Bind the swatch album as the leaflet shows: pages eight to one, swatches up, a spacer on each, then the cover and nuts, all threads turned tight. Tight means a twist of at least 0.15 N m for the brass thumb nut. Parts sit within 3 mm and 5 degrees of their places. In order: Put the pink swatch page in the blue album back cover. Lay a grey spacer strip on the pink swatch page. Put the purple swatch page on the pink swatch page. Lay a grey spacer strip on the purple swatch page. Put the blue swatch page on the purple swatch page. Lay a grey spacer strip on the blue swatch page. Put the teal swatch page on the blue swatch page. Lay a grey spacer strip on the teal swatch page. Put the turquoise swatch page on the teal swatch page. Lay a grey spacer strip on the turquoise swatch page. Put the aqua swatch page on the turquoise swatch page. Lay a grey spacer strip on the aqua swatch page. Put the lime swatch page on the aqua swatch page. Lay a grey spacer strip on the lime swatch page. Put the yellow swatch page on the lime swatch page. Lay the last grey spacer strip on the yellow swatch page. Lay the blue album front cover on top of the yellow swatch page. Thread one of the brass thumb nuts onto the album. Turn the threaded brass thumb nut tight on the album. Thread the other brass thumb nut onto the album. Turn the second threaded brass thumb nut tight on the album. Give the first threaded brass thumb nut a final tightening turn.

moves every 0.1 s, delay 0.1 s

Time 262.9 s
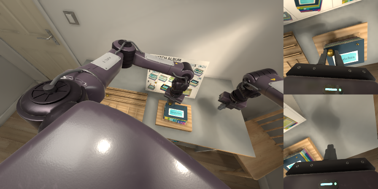C559 R622652318500600500585500448000e601550251 L548662331501600500585500448025e478569340 E539558

L499506499
L499505498
L499502498
hold
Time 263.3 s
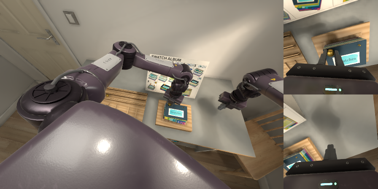C559 R622652318500600500585500448000e601550251 L548664331501600500585500448025e479570339 E539558

L499500499
hold
L499500499500503501500
L499500499500521501500
L499501498500542500500e509491500
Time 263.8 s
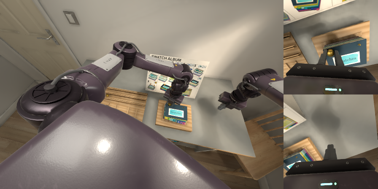C559 R622652318500600500585500448000e601550251 L548664331500600500578500437025e479569339 E539558

L499501498500553500500
L499501498500556500500
L499501498500556500500e511488499
L499501498500555500500
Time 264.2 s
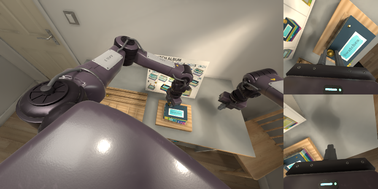C559 R622652318500600500585500448000e601551251 L548664331500600500518500402025e481565340 E539558

L499501498500555500500
L499501498500555500500e512486498
L499501498501556500500
L499501498501556500500
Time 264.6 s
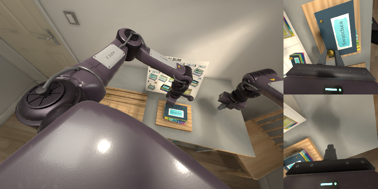C559 R622652318500600500585500448000e601551252 L548664331500600500439500421025e484558340 E539558

L499501499500555500500
L499501499500555500500e513485496
L499501499500555500500
L499501499500556500500
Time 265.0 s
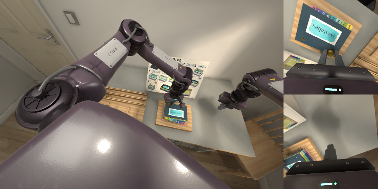C559 R622652318500600500585500448000e601551252 L548664331500600500400500503025e488549339 E539558

L499501499500555500500e508494496
L499501499501555500500e504501498
L499501499500555500500e502503500
L499501499500556500500e502503500
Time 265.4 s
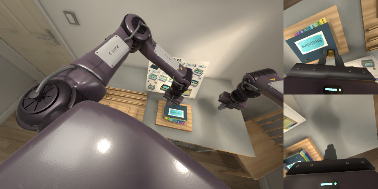C559 R622652318500600500585500448000e601551252 L548664331500600500435500576025e489548338 E539558

L499501499500556500500e502503500
L499501499500555500500e501504500
L499501499500555500500e502504499
L499501499500555500500e503503498
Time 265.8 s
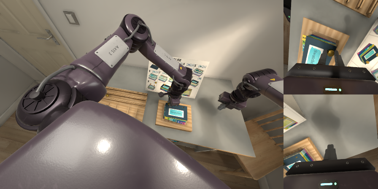C559 R622652318500600500585500448000e601550251 L547664331500600500514500599025e489548338 E539558

Re496501504 L499501499500555500500e505503499
L499501499500556500500e503505498
L500501499500556500500
L500501499500555500500
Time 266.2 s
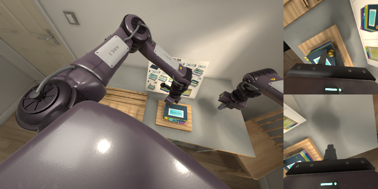C559 R622652318500600500585500448000e601550252 L548665331500600500577500564025e489548338 E539558

L500501499501555500500
L500501499501553500510
L499501499500534500508
L499501499500513500500
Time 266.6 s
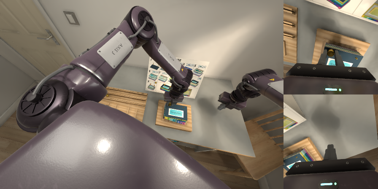C558 R622652318500600500585500448000e601550252 L548665331500600500599500489030e494541336 E539558

hold
hold
hold
hold
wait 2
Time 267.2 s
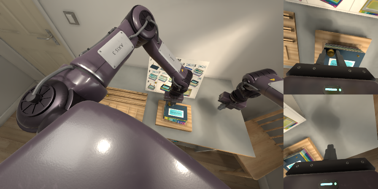C559 R622652318500600500585500448000e601550252 L548665331500600500599500487033e494541335 E539558

hold
hold
hold
L498499500
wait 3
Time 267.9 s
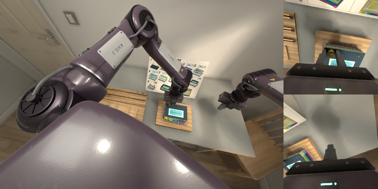C559 R622652318500600500585500448000e601550251 L547665331500600500599500487033e494541335 E539558

L500500499500477500500
L499500498500453500500
L499500498500445500500
L499499499500445500500
